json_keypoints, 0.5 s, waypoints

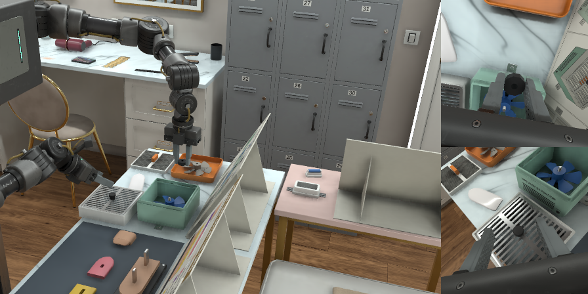R 398 44 117, 44 63 -64, 82 -57 0, 60. L 592 220 130, 0 0 -100, 100 -2 0, 28. Camera 1084 -1203 917, -22 87 -44, 96 27 5
{"right": {"points": [345.3, -31.4, 193.9, 365.4, 67.0, 116.9, 431.0, 21.0, 117.0]}, "left": {"points": [592.0, 219.2, 250.4, 616.2, 219.1, 130.5, 568.5, 220.2, 130.4]}}

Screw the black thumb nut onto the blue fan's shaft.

{"right": {"points": [345.2, -31.5, 194.0, 365.3, 67.0, 117.1, 430.9, 21.0, 117.2]}, "left": {"points": [591.5, 152.0, 252.2, 596.5, 161.2, 132.2, 586.1, 144.2, 132.2]}}
